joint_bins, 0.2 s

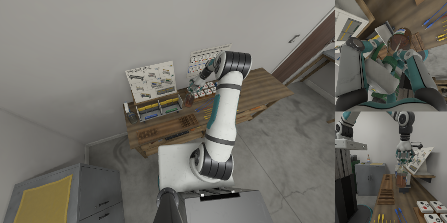R joints 17 49 81 23 58 133, 662 -96 335, 0 35 -94, -96 -27 -10, 52, tips 0 -54 146, 19 -5 146, 12 17 146, -15 22 146, -25 -7 147. Torso joints 963. Base. Head -5 58. Camera 13 180 1067, 52 -5 -85, -9 -100 0

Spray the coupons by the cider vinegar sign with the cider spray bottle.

123 153 87 125 142 144 59 128 128 128 128 128 128 128 128 128 128 128 128 128 128 128 128 128 128 128 128 128
